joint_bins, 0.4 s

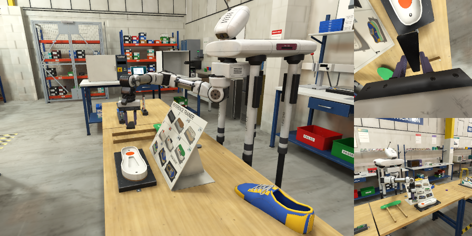R joints 48 101 -86 95 -78 93 -32, 767 4 160, -1 0 -100, 98 -18 -1, 34. Torso joints 654. Base. Camera 901 1154 513, -31 -91 -28, -94 33 -1

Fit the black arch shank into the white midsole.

86 121 116 114 121 120 139 61 128 128 128 128
